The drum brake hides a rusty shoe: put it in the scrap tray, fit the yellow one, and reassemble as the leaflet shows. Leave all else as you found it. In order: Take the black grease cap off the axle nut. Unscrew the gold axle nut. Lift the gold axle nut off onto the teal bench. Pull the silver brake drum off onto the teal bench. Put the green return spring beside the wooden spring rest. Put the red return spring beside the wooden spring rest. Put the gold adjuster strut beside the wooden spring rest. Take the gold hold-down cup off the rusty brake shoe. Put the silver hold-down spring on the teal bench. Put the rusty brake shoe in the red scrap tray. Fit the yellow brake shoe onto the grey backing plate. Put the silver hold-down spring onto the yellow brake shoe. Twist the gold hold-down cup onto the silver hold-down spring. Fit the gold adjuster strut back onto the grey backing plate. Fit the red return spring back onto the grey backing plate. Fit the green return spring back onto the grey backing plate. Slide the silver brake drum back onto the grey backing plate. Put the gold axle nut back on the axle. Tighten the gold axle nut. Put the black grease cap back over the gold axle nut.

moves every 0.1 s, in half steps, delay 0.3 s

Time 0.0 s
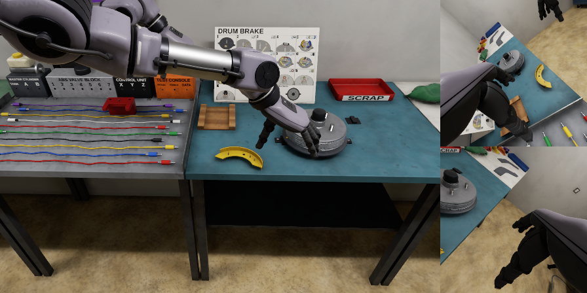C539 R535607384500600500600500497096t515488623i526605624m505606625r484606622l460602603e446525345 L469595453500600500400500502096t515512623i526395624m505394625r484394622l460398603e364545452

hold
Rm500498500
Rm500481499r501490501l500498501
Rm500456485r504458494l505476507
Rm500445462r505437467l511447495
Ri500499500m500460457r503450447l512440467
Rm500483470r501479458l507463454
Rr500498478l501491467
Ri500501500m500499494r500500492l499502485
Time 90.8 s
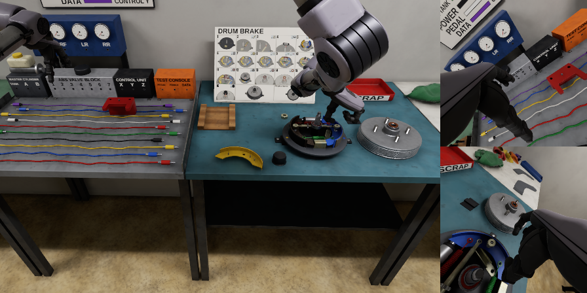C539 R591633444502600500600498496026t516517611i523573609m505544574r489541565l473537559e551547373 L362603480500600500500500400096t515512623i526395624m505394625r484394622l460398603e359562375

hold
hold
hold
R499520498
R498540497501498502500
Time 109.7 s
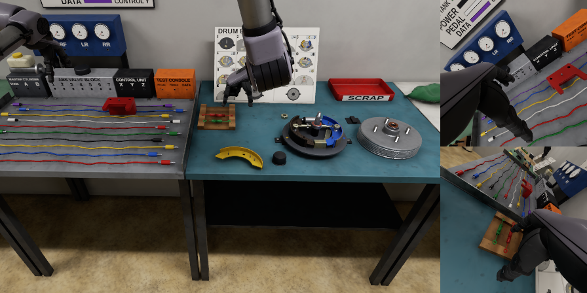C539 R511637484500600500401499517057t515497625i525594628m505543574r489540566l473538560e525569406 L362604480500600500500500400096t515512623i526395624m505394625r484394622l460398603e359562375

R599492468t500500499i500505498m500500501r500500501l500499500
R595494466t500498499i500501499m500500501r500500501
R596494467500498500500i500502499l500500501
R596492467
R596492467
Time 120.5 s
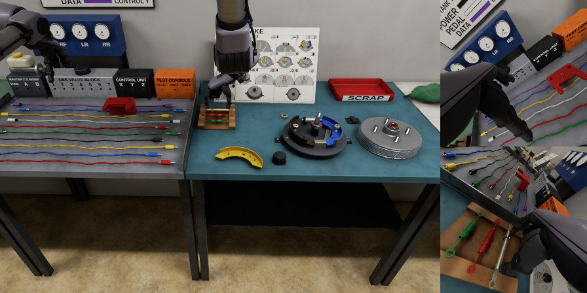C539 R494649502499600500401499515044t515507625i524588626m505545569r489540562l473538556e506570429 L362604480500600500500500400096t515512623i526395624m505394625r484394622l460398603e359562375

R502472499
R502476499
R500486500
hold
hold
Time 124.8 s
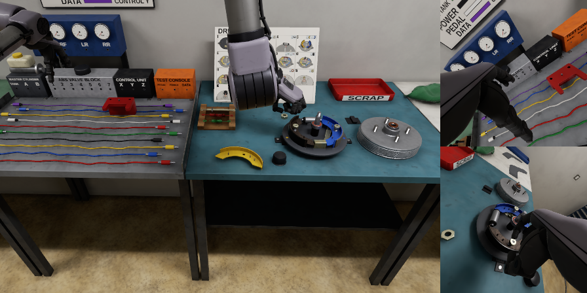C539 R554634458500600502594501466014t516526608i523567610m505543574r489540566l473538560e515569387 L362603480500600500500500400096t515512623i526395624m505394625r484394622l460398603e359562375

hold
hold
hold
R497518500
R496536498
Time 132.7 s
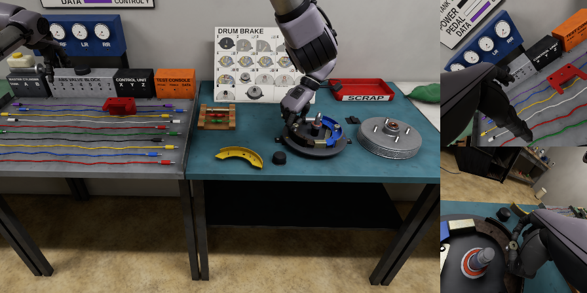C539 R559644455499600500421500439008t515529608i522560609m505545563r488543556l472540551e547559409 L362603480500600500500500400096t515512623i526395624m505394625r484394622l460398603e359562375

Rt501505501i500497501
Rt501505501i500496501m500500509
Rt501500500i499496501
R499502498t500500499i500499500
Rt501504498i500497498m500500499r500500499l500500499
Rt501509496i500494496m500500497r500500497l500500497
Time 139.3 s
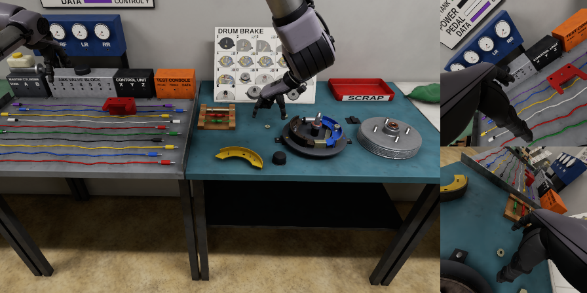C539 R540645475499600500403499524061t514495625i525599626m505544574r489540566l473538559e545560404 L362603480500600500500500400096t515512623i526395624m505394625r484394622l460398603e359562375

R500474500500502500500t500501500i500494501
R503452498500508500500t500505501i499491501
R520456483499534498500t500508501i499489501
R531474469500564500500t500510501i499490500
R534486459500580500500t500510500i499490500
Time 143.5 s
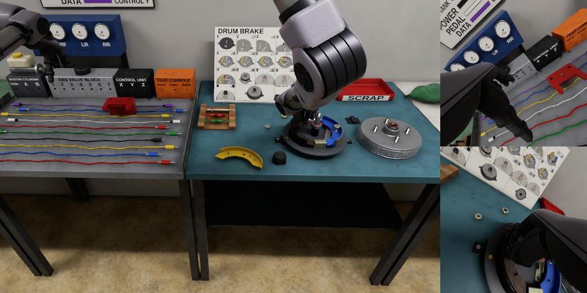C539 R561643454500600500529500596001t514535624i521556626m505544571r489540563l473538557e542549365 L362603480500600500500500400096t515512623i526395624m505394625r484394622l460398603e359562375

R500466500m500500497r500501497l500501498
R502440499
R503420500i499490496m500500497r500501498l500501498
R490428503502506499500
R460474510502518499500t503508498m500501498r500501499l500501498
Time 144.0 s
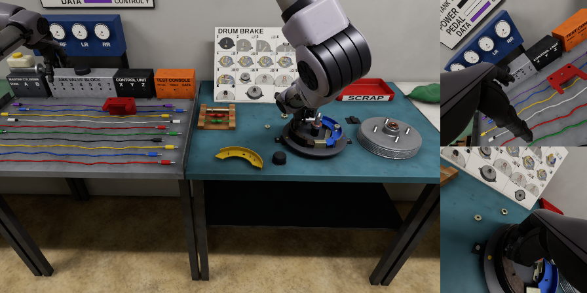C539 R561641454500600499529501596000t514535624i521557626m505544567r489540559l473538554e544547364 L361603480500600500500500400096t515512623i526395624m505394625r484394622l460398603e359562375

R433524518500530500500
R420552523501534502500
R423560524500536500500
R427562520500536500500
R427562520500534500500
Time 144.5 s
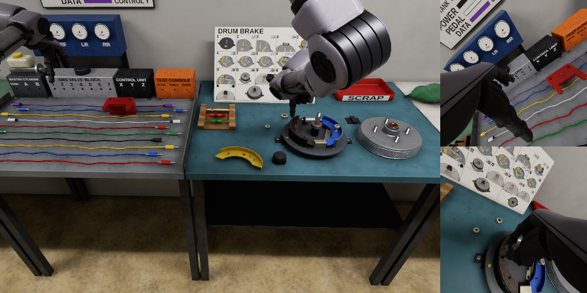C539 R554630456501600500540500592001t514534624i521556626m505545563r488542556l472539551e542545360 L362604480500600500500500400096t515512623i526395624m505394625r484394622l460398603e359562375

R433558518500530500500
R450552513500524500500
R475546507
R494540502
R502528499
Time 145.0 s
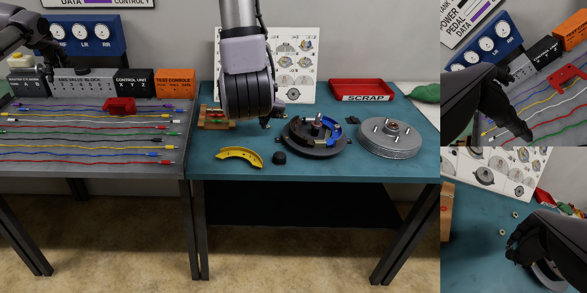C539 R534646461501600500567500575001t515534625i521556625m505545563r488542556l472540551e507564369 L361603480500600500500500400096t515512623i526395624m505394625r484394622l460398603e359562375

R502516499
R500508500
hold
Ri499492497r500501499l500501500
hold
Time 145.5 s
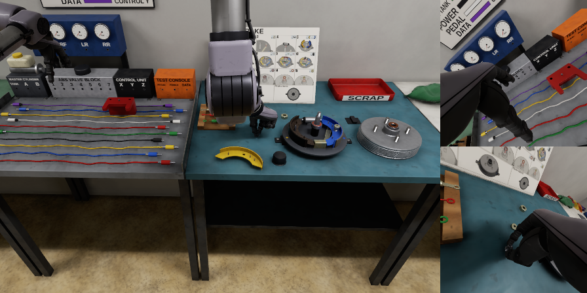C539 R531655462501600500571500571001t515534625i521556625m505545563r488542556l472540551e503567374 L362603480500600500500500400096t515512623i526395624m505394625r484394622l460398603e359562375

Rt502506498i500495498
R500500500t500501500i500499500r500499501l500499500
R500498500t500499500i500501500
hold
Rt500499500
Rt500499500i500501500
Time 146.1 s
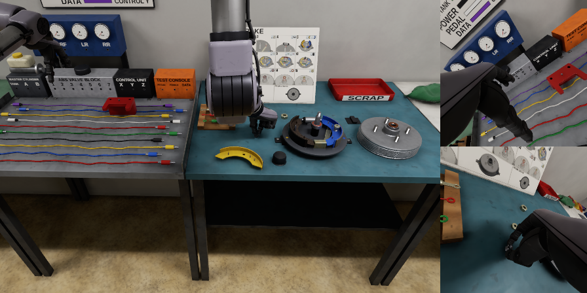C539 R531655462501600500570500571002t515534624i521557626m505545563r488543556l472540551e503567375 L362604480500600500500500400096t515512623i526395624m505394625r484394622l460398603e359562375

R502494499t500496500i500504500
R502482499t501493500i501508500m500499504r500499504l500499503
R500472500t501495500m500500506r500499505l501498505
R498472501t500498500m500500506r500499505l500499506
R500478500i500501500m500500506r500499505l500499505
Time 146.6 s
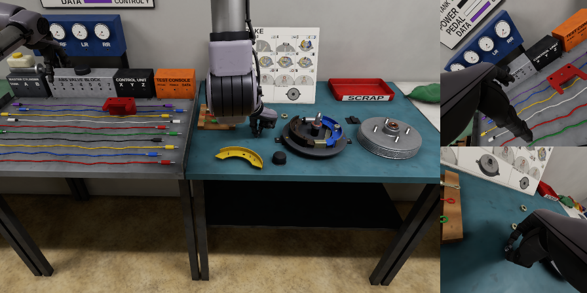C539 R531654462501600500571500571006t514531625i521559626m505545563r488542556l472539551e503567374 L362603480500600500500500400096t515512623i526395624m505394625r484394622l460398603e359562375

Rt500501500m500499505r500499504
Rr500500503l500500502
hold
Rm500500501r500500501
Ri500501500
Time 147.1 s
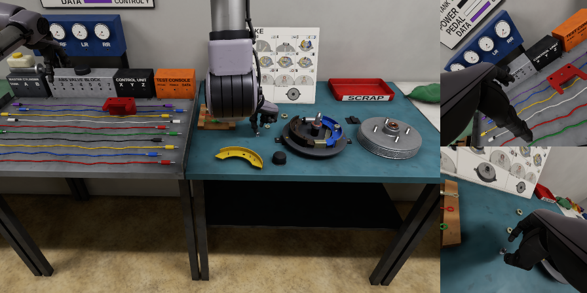C539 R531648462501600500570500571013t515527625i522566626m505544572r489540564l473537558e503566372 L362604480500600500500500400096t515512623i526395624m505394625r484394622l460398603e359562375

Rt500493501i501509502m500500508
Rt500480502i502523502m500506528
Rt500468500i503530500m500532546
Rt500469497i503529496m500556540
Rt500480496m500553520
Ri501508498m500533504
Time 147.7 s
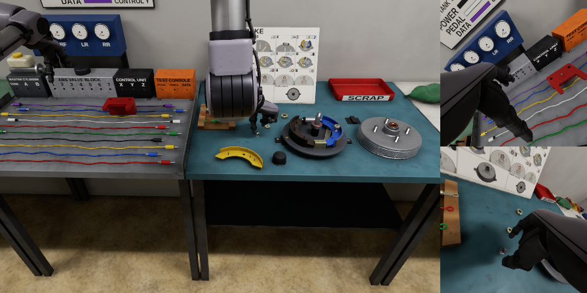C539 R531649462501600500570500571035t515514627i524582628m505545595r489540566l473538559e503566372 L362603480500600500500500400096t515512623i526395624m505394625r484394622l460398603e359562375

Rm500513499
hold
hold
R500474500500502500500t500508502i500498501m500498500
R506450498500508500500t500511501i499495501m500494500
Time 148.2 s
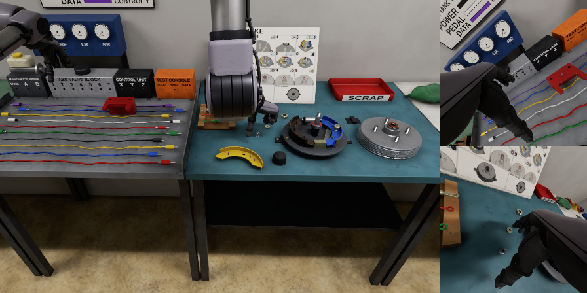C539 R531649462501600500570500571096t515488623i526606624m505605626r489540566l473538559e503566372 L362603480500600500500500400096t515512623i526395624m505394625r484394622l460398603e359562375

R537446489500530500500t500513501i499492501m500491500
R568454481500554500500t500512500i499490500m500490500
R585460476500566500500t500511500i499490500m500489500
R585462476500570500500t500511500i499490500m500489500
R586464475499572498500t500511500i499490500m500489500
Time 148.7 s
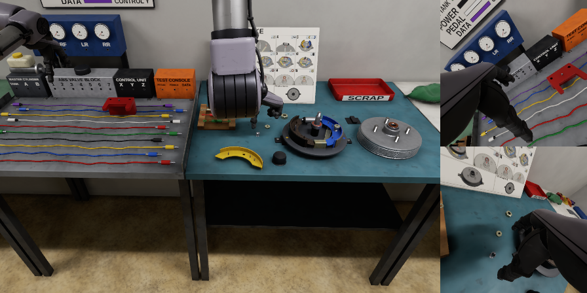C539 R536639460500600500581500559082t515501624i525598626m505599625r489540566l473538559e504564369 L361603480500600500500500400096t515512623i526395624m505394625r484394622l460398603e359562375

R579470478499566498500t500505500i499490500m500489500
R555492486499546498500t500503500i499490500m500489500
R527516492499522498500t500502500i500495500m500495500
R508518497t500503500i500495500m500495500
Rt500503500
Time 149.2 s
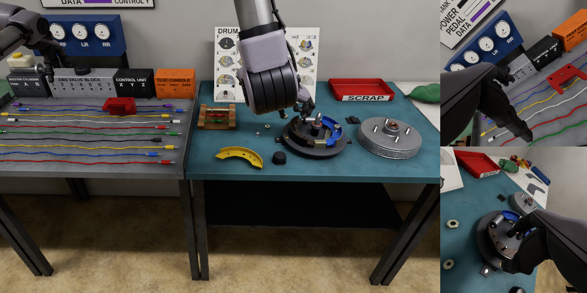C539 R558630454500600501600500503051t515515624i524582626m505581625r489540566l473538559e521564373 L362604480500600500500500400096t515512623i526395624m505394625r484394622l460398603e359562375

R500500500500500500500t500501500m500499500
Rt500506499i500496499m500497499r500500498l500500499
Rt500502500i500499500m500499500r500500501l500500501
Rt500503500i500498500m500498500r500501500l500499500
R501512502t500498500i500501500m500501500r500500501l500500501
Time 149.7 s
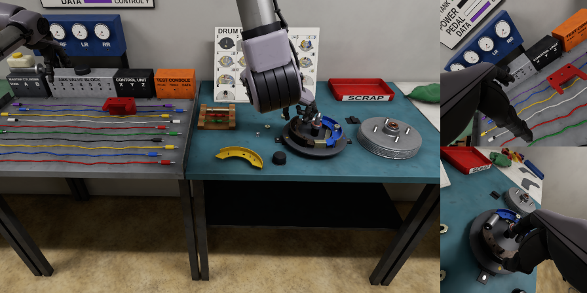C539 R559633454500600500600500497042t515518624i523575626m505575625r489540566l473538559e522564376 L362603480500600500500500400096t515512623i526395624m505394625r484394622l460398603e359562375

R501534502498500501500m500501500
R500548500
R500550500
R500540500
R500526500
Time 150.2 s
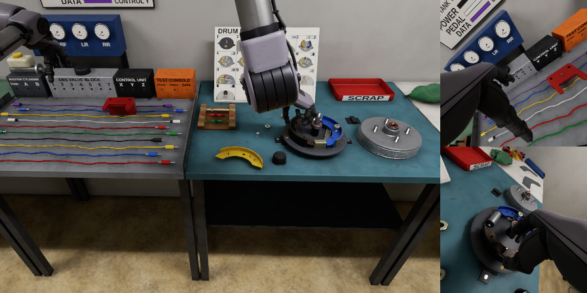C539 R559638454500600499600500497040t515519624i523574625m505574625r489540566l473538560e522565377 L362603480500600500500500400096t515512623i526395624m505394625r484394622l460398603e359562375

R501512502
R500506500
hold
hold
hold
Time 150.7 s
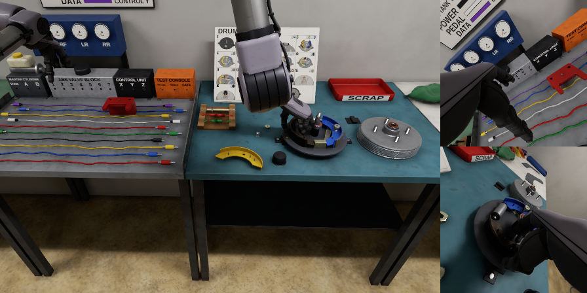C539 R560646454500600500600500497040t515519624i523574625m505574625r489540566l473538560e519567380 L362603480500600500500500400096t515512623i526395624m505394625r484394622l460398603e359562375

Rt500503500i500497500m500497500
Rt500507500i499494500m500494500
Rt500510500i499491500m500491500
hold
Rt501505499i500499500m500498499r500500499l500500499
Rt502514496i500497498m500495497r500500497l500500497
Rt502520494i500493497m500492496
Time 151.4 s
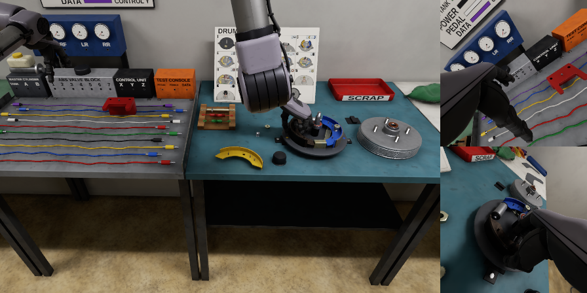C539 R559646454500600500600500497031t515523624i522569625m505570625r489540566l473538560e519567380 L362603480500600500500500400096t515512623i526395624m505394625r484394622l460398603e359562375

Rt502518495r500500497l500500497
Rt502519495i499489498m500488497r500500497l500500498
Rr500500497l500500498
Rr500500497l500500498
Rt502520494r500501497l500500498
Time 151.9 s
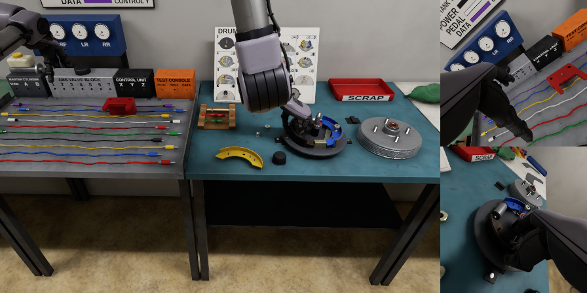C539 R559646454500600499600500497028t515526624i522569625m505570625r489540563l473538557e519567380 L362603480500600500500500400096t515512623i526395624m505394625r484394622l460398603e359562375

hold
R500488500m500490496r500501498l500501498
R502468499
R503446500
R501428502t501520494r500501499l500501499
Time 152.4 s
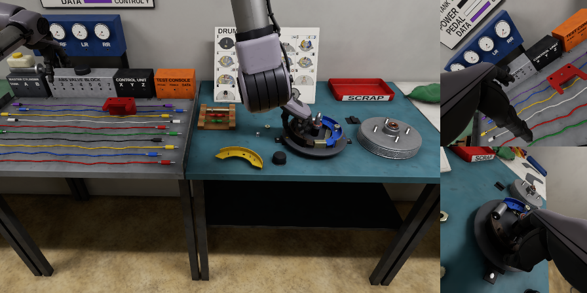C539 R559646454500600500600500497028t515525624i522568625m505569625r488541558l473538554e519567380 L362603480500600500500500400096t515512623i526395624m505394625r484394622l460398603e359562375

R500422500
R500422500
R501432502
R501450502
R500468500
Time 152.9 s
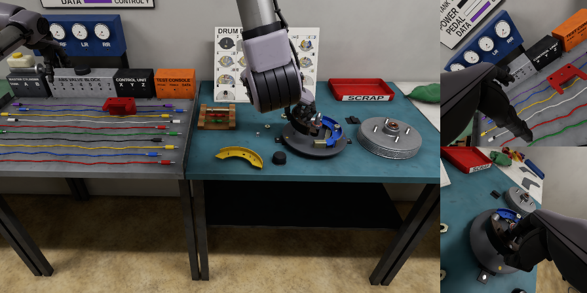C539 R559631454500600500600500497028t515525624i522568625m505569625r488542557l472539552e523564375 L362603480500600500500500400096t515512623i526395624m505394625r484394622l460398603e359562375

hold
hold
hold
hold
hold
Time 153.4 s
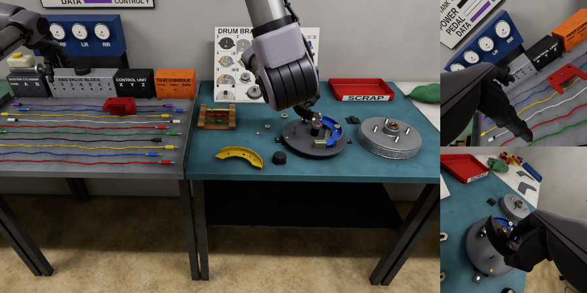C539 R560619454500600500600500497028t515525624i522568625m505569625r488542556l472539551e528561373 L362604480500600500500500400096t515512623i526395624m505394625r484394622l460398603e359562375

B503494500
B508483500
B513470499
B518459498
B521451497
B524445497
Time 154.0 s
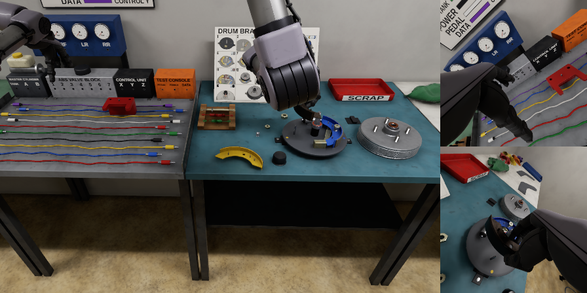C539 R562620455500600499600500497028t515525624i522568625m505569625r488542556l472539551e531561375 L364603481500600500500500400096t515512623i526395624m505394625r484394622l460398603e361562376

B526442496
B526442496
B524445497
B522450498
B520456498
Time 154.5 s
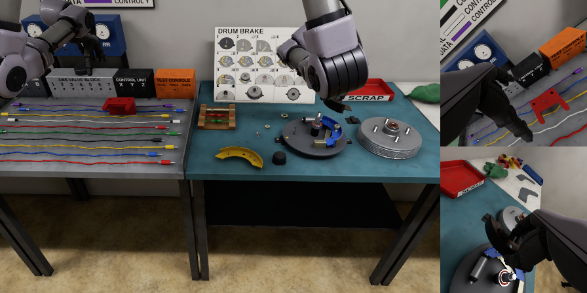C539 R590620465500600500600500496028t515525624i522568625m505569625r488542556l472539551e557561385 L392604494500600500499500400096t515512623i526395624m505394625r484394622l460398603e388562389

B515466498
B510478498
B505489499
hold
hold
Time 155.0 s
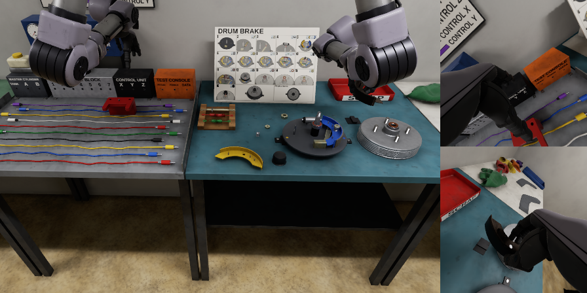C539 R616619476500600500600500495028t515525624i522568625m505569625r488542556l472539551e583561395 L419604506500600500498500400096t515512623i526395624m505394625r484394622l460398603e413562400

hold
hold
hold
hold
R506496518500492500500
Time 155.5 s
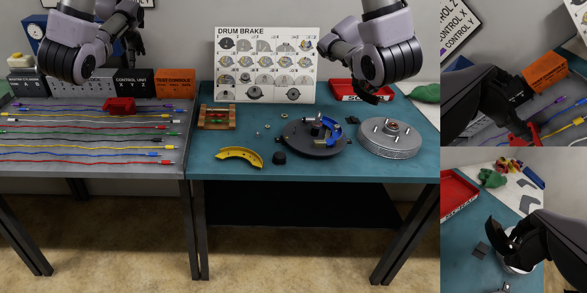C539 R618620476500600500600500495028t515525624i522568625m505569625r488542556l472539551e585561396 L421603507500600500498500400096t515512623i526395624m505394625r484394622l460398603e416562402

R516494541500482500500
R528506567500468500500
R534524585500458500500
R537534595500454500500
R538532597502454499500
